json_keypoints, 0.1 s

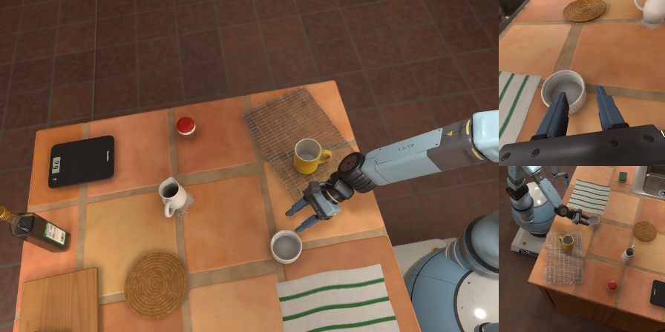R 293 617 89, -24 76 -60, 95 31 0, 42. Camera -14 737 1090, 45 -2 -89, -16 -98 -6
{"arm": {"points": [321.6, 525.7, 161.2, 262.9, 607.3, 88.7, 322.3, 626.4, 88.9]}}

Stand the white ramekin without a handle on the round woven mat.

{"arm": {"points": [316.1, 546.5, 144.1, 257.0, 627.8, 71.5, 316.4, 647.2, 71.8]}}
